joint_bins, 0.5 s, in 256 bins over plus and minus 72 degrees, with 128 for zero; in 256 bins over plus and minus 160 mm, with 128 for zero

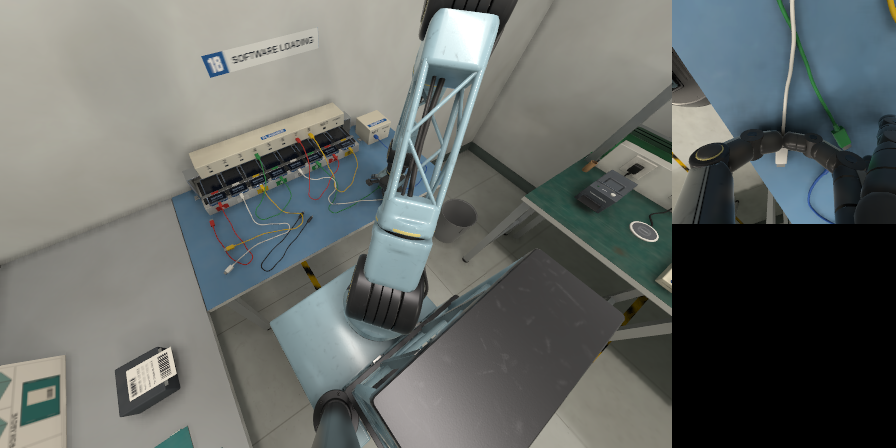R joints 52 36 3 129 -1 12 -20, 404 -381 806, 7 -4 -100, 88 -47 8, 0, tips 0 -13 158, 30 121 160, 0 8 160, -30 119 162. Torso joints 494. Base. Camera -3 163 1631, 44 -31 -85, -57 -82 0

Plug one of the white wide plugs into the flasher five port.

129 120 129 128 128 136 128 1 128 128 128 128 124 131 128 128 128 128 124 131 128 128 128 128
